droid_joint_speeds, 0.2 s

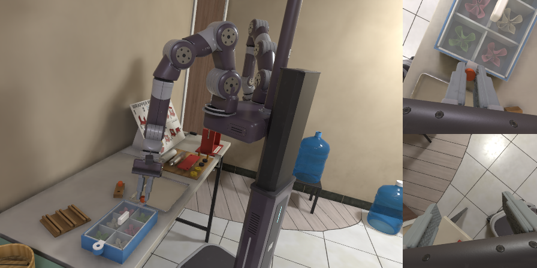R joints 36 32 6 146 68 -28 -173, 207 -417 230, -16 -42 -89, -94 35 0, 94. L joints 64 14 91 70 72 -20 168, 119 479 71, -21 32 -92, 82 58 1, 16. Torso joints 860. Base. Camera -459 980 575, 56 -76 -32, -77 -63 13

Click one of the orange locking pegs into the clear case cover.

[-0.01, 0.00, 0.00, 0.01, 0.02, 0.00, 0.00, 0.00, 0.00, 0.11, 0.00, -0.10, -0.01, 0.00, 0.00, 1.00, -0.001, 0.000, 0.000, 0.00]
